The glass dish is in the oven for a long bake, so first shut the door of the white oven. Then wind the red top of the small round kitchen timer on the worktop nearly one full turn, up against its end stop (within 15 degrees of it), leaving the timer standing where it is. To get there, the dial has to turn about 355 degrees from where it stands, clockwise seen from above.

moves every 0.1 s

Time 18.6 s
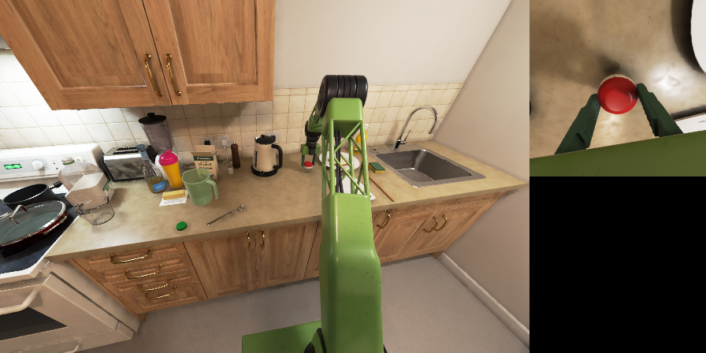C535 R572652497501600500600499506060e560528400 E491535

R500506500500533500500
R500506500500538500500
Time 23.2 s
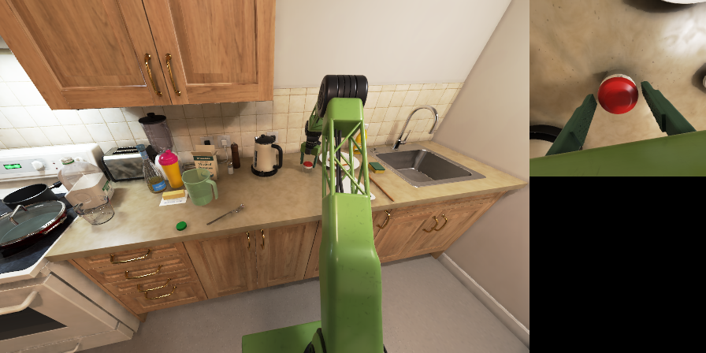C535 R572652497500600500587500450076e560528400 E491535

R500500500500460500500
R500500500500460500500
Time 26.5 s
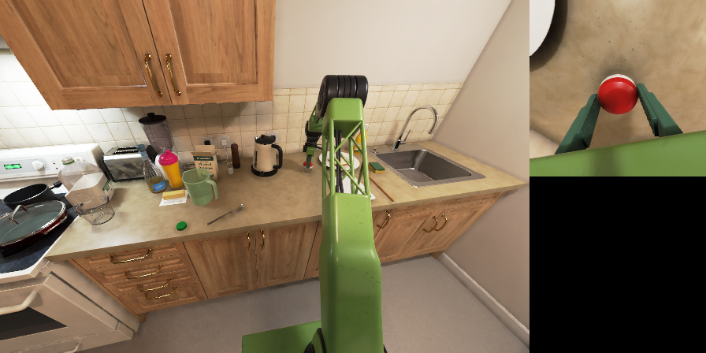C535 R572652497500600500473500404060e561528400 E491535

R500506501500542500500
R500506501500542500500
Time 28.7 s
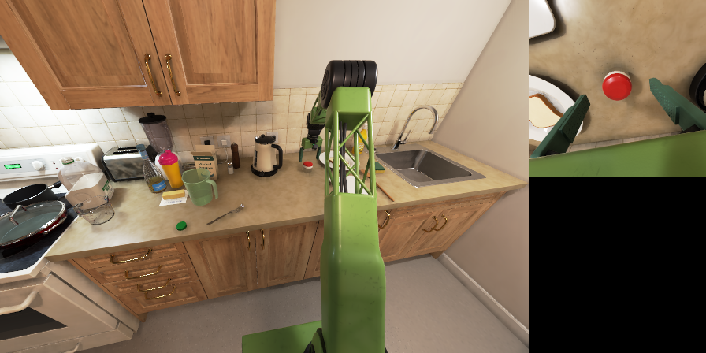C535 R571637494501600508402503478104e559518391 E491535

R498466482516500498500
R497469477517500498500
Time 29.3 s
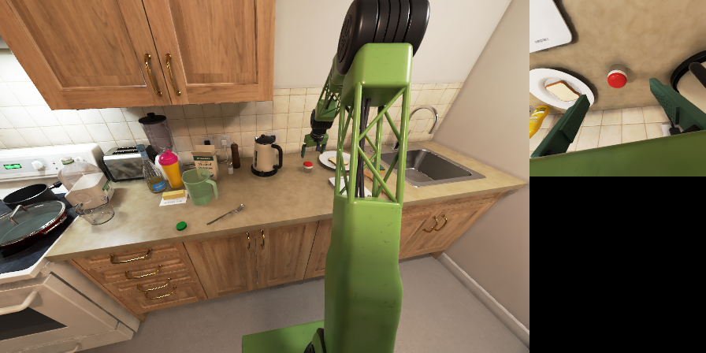C535 R569620477505592538403513481104e556494362 E491535

R498492483502500500500
R499498492
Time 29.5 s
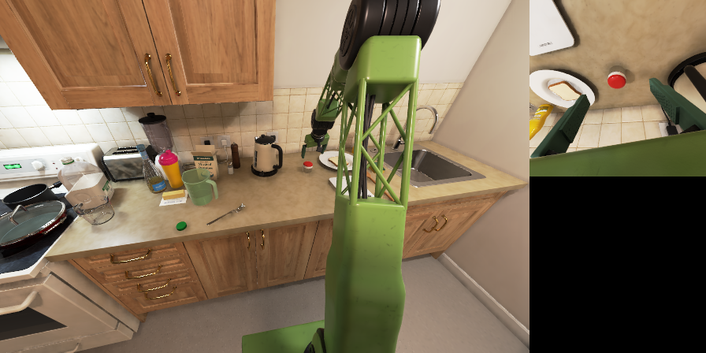C535 R569618474505592539403513481104e556491358 E491535

R500499497
hold
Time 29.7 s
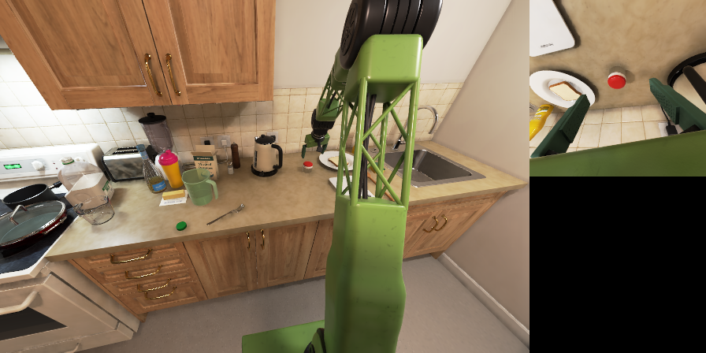C535 R569618474505592539403513481104e556490357 E491535

hold
hold
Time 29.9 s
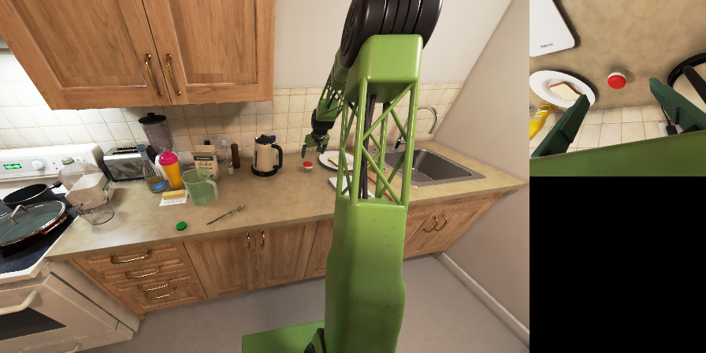C535 R569618474505592539403513481104e556491357 E491535

hold
hold
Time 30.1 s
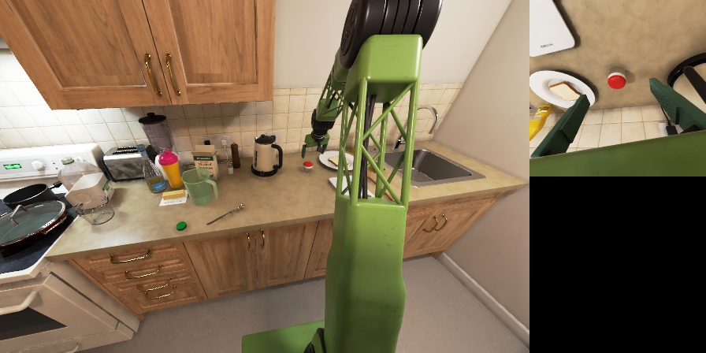C535 R569618474505592539403513481104e556491357 E491535

hold
hold
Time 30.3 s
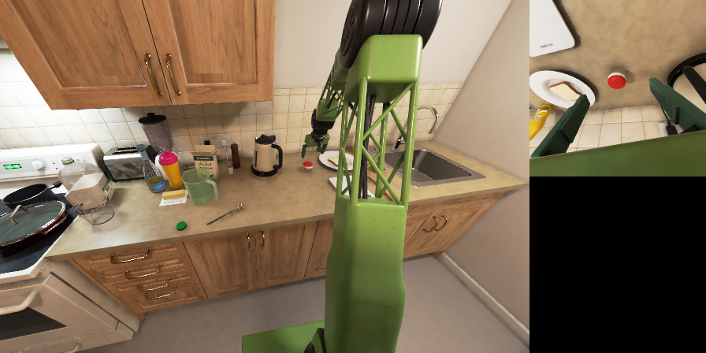C535 R569618474505592539403513481104e556491357 E491535

hold
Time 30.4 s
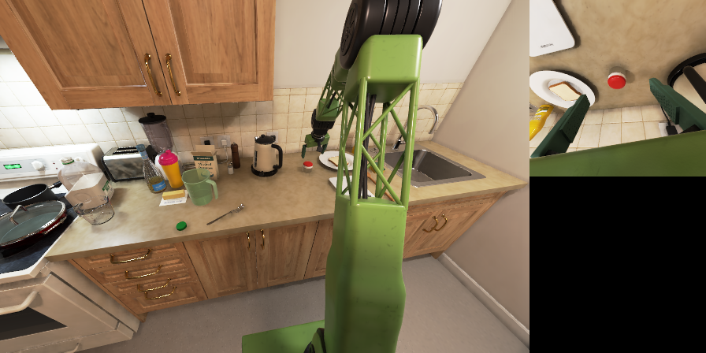C535 R569618474505592539403513481104e556491357 E491535

hold
hold
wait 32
done
